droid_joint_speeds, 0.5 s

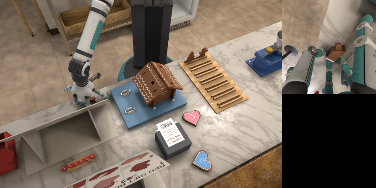R joints 27 83 43 -8 50 -16, 697 -360 16, 3 -13 -99, 99 -11 4, 27, tips 0 -20 147, 108 -35 134, 13 18 146, -13 18 147, -110 -36 131. Torso joints 858. Base. Camera 1266 -59 927, -55 -1 -83, 0 100 -2

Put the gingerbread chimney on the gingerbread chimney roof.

[0.01, -0.01, -0.02, 0.03, 0.05, -0.03, 0.84, 0.000, 0.000, 0.000, -0.001, 0.000, 0.002, 0.000, 0.000, 0.000, 0.000, 0.000, 0.000, 0.001, 0.000, 0.002, 0.000, 0.000, 0.000, 0.000]
